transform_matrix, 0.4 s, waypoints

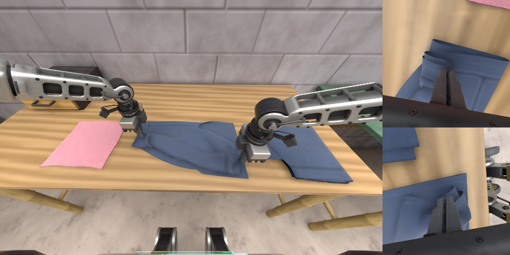R 341 -184 870, 0 0 -100, -100 1 0, 3. L 465 217 856, 0 0 -100, 100 -2 0, 3. Base. Head 0 48. Camera 119 0 1280, 67 0 -74, 0 -100 0
right matrix: -0.015 -1.000 -0.002 0.341 -1.000 0.015 0.000 -0.184 0.000 0.002 -1.000 0.870; gripper: 0.003
left matrix: 0.018 1.000 -0.001 0.465 1.000 -0.018 -0.004 0.217 -0.004 0.000 -1.000 0.856; gripper: 0.003
base: 0.000 0.000 0.000
head: 0.001 0.839

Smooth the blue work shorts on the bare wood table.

right matrix: -0.014 -1.000 0.003 0.348 -1.000 0.014 0.000 -0.187 0.000 -0.003 -1.000 0.911; gripper: 0.002
left matrix: 0.019 1.000 0.004 0.467 1.000 -0.019 0.001 0.226 0.001 0.004 -1.000 0.886; gripper: 0.001
